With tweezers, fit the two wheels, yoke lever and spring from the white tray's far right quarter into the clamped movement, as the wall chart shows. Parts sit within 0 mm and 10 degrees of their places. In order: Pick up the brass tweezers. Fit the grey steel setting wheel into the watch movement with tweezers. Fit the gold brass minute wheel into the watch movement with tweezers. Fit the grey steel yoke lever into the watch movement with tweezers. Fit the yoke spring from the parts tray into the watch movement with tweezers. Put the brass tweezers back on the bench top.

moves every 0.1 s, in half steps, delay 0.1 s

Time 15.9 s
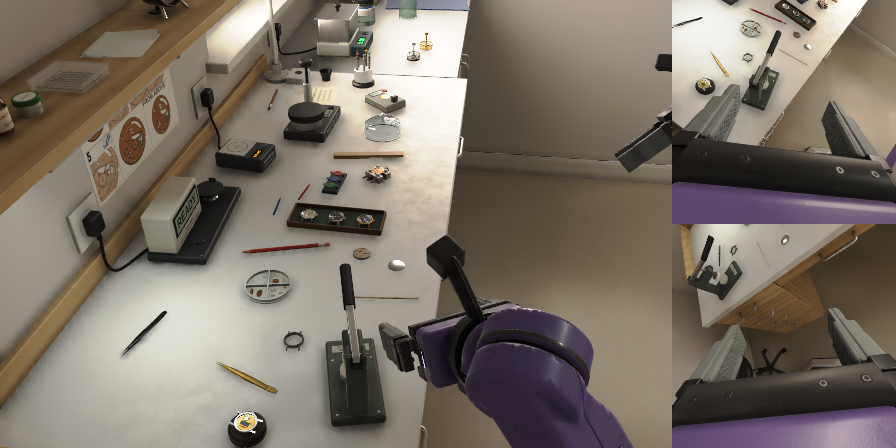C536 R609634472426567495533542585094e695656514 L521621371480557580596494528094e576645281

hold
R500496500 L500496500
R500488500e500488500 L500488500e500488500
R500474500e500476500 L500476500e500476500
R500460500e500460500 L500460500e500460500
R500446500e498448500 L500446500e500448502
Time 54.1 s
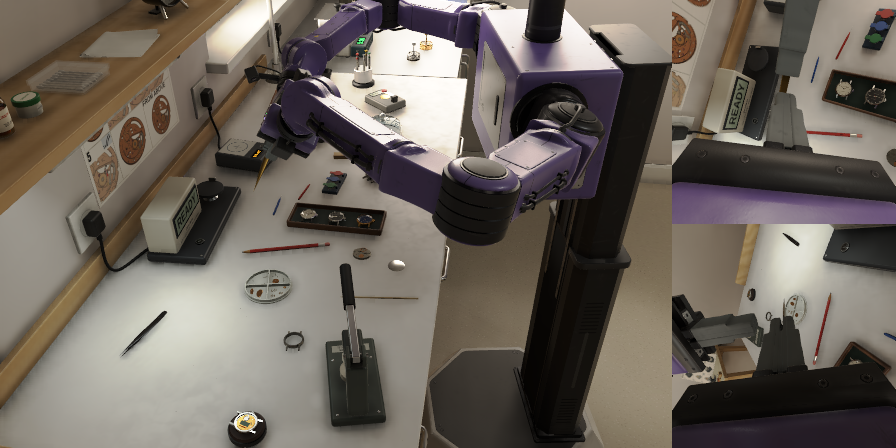C536 R461648518471550418459571558002e522617633 L463644508459571558587550500000e538609411

hold
hold
R495506524504488508500 L485516515492492510500
R488512551509476516500 L467534531485484521500
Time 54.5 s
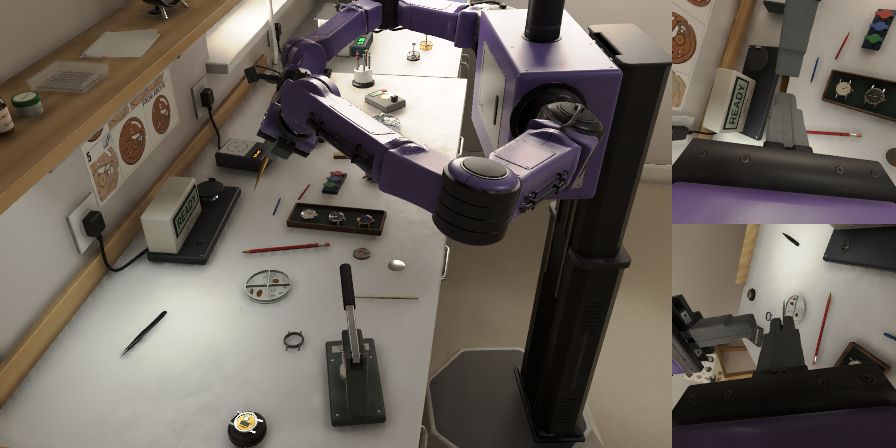C536 R461648518471550418459571558002e522618633 L463644508459571557587550500000e538609411

R481518573513466523500 L452548548479478529500
R479520585513462525500 L446552556477476533500
R479520585515460527500 L444550558477476535500
R479520583515460527500 L446550554475476537500
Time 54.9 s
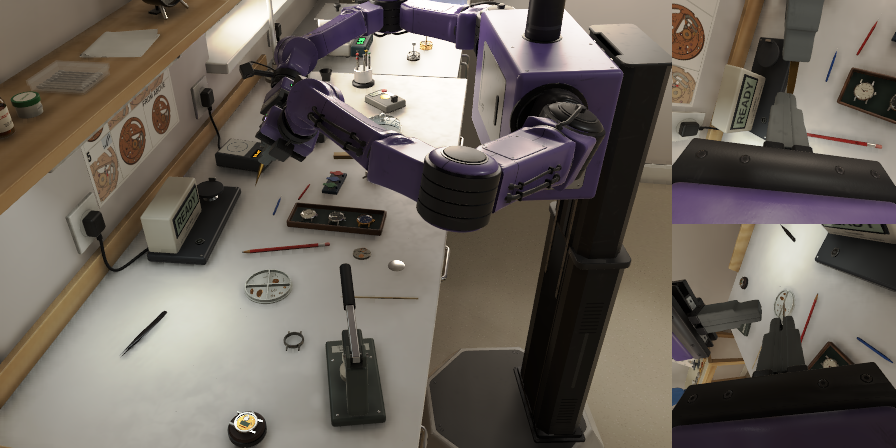C536 R458651526478552418445563555002e524622636 L457650513447570547580559502000e532607417

R481518579515460527500 L446550552475474537500
R481518579515460527500 L446548554475474537500
R481518579515460527500 L446548556478474539500
R481518579515458527500 L446548556478474539500
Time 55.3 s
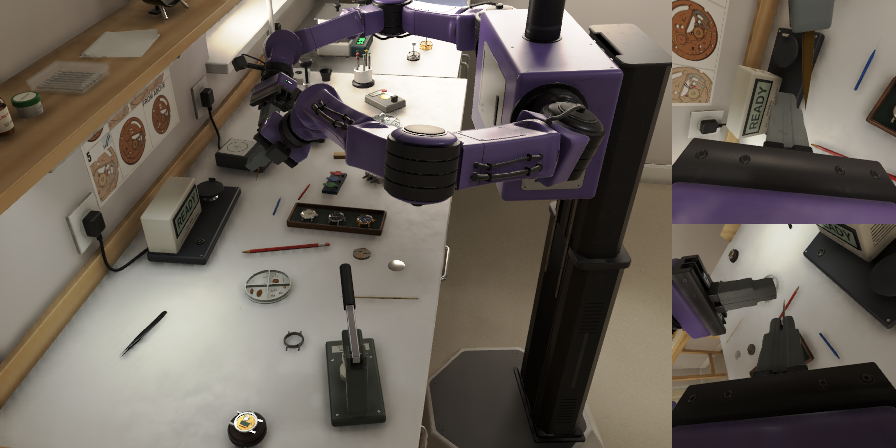C536 R455654539487556418426549546002e526624639 L449658521429564530568573503000e522606430

R481518579515458527500 L448548556478474539500
R481516577517460527500 L448546554475474537500
R483516575517460527500 L450546554475474537500e462532642
R483516575517460527500 L452542552477476535500
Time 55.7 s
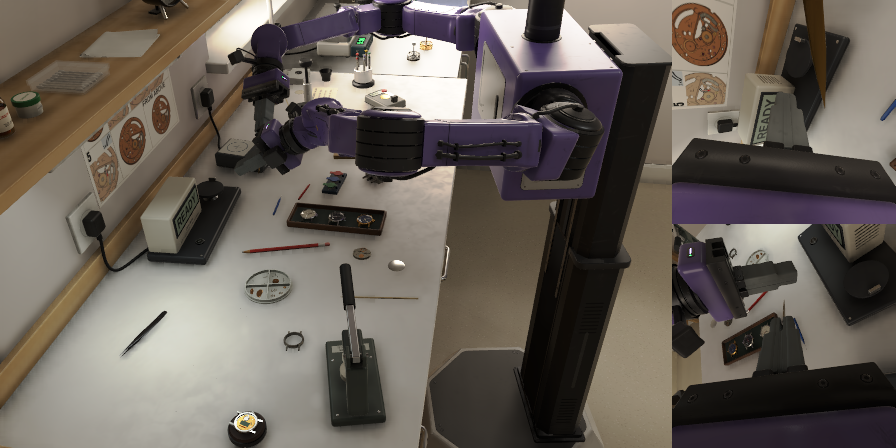C536 R452656551496561421412534531002e526624639 L441666529416552512553585501000e513607448

R485516575515460527500 L466530541483482527500
R485516575515460527500 L481516525
R487516573515460527500
R487516571517460527500
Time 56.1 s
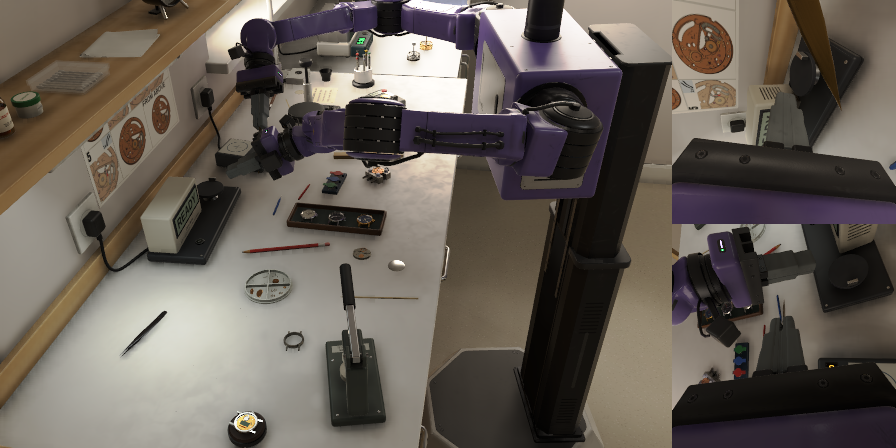C536 R449659564503568427402517512002e525622637 L434672536408539498539592497000e510612466

R489514569517460527500
R489514567515462525500
R492512550511472518500
R495506530506482510500
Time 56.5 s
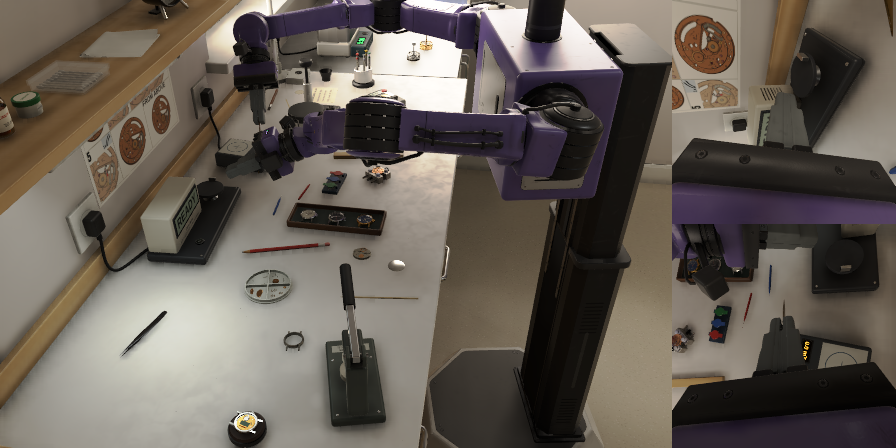C536 R448662574507575434400503492002e524620636 L434672536408538497538592497000e510613467

hold
hold
hold
hold
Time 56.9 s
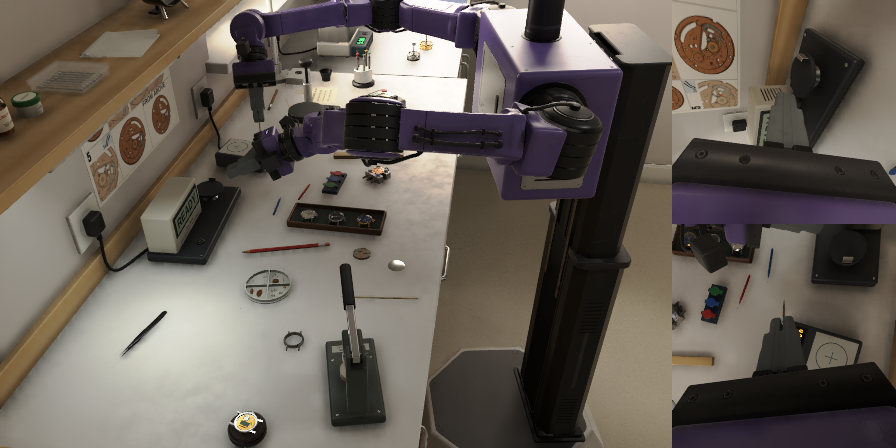C536 R447662577509576436401500487002e523619635 L434672536408538497538592497000e510613467

B500500501
B500500507
B500500520
R500500496 L500500496 B500500536
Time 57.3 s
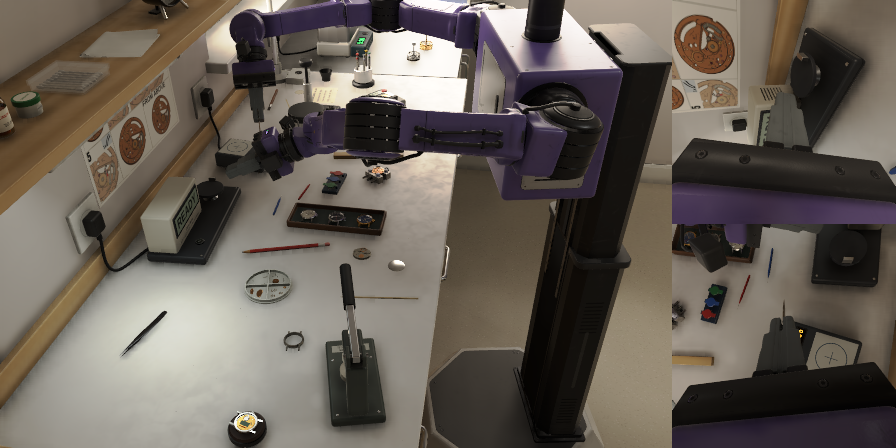C536 R447662576509576436401500486002e521619634 L434672535408538496538592497000e511613465

B500500550
B500500561
R500498494 L500500494 B500500569
B500500575
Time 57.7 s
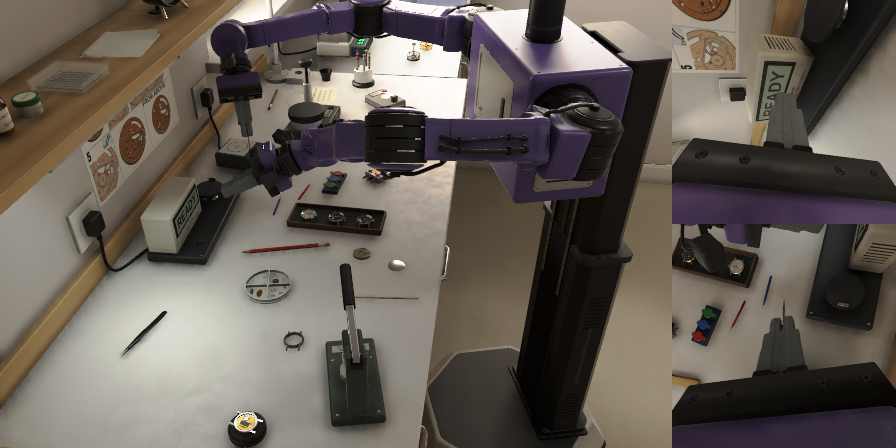C536 R441662552519576438404500471002e505619619 L435672510409538483538592503000e523613451

B500500578
R500498498500500502500 L502500498 B500500577
R500500498 B500500573
B500500566
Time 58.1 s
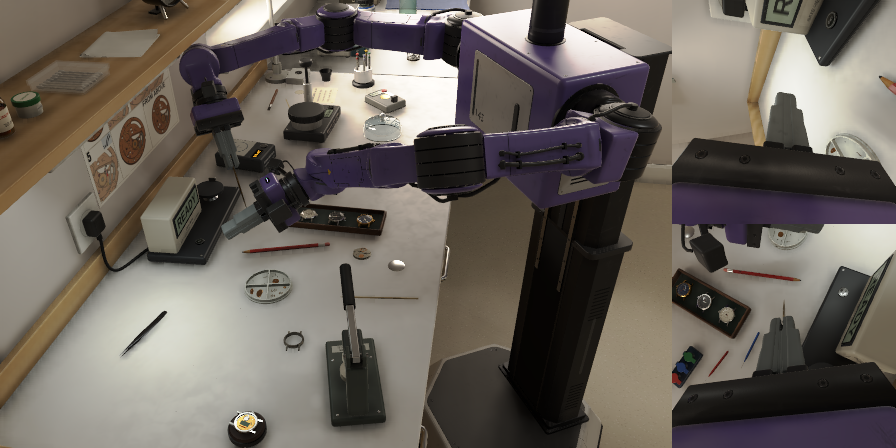C536 R440662521531576443412500453002e491619602 L442672478414538465537592510000e537612439

B500500556
L500498504 B500500544
R500500504 B500500530
R500500506 L498498506 B500500516
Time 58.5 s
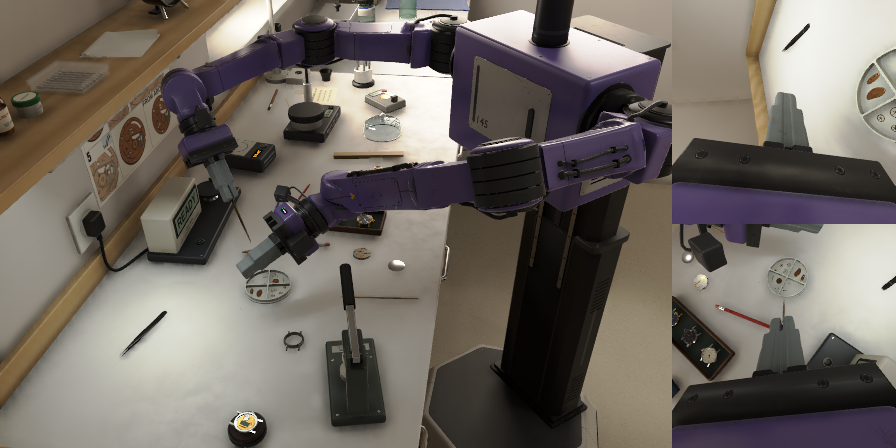C536 R444662494539577449421500439002e480619583 L453672452421538452535592517000e553612430

L498500506
R498498506
hold
L500500500
